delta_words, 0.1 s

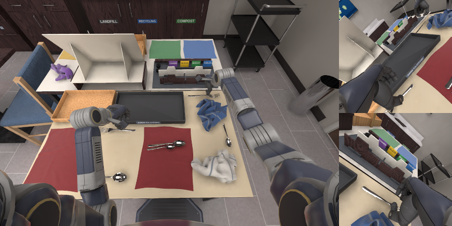R 217 643 594, -1 100 0, -1 0 100, 10, tips 18 29 106, 18 65 107, 6 43 75, -10 40 66, -21 39 59. L -212 593 344, 0 100 0, -25 0 -97, 41, tips 14 -19 124, 21 -75 125, 4 -75 125, -13 -75 122, -28 -77 110. Base. Head 0 56. Camera 706, 0 83 56, 100 0 0

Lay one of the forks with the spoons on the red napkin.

R right 2 down 12 tipaway 0 close 3t500503499i500498499m500500498r500500500l500500500 L right 0 close 1t500500500m500500500r500500500l500501500 B500500500
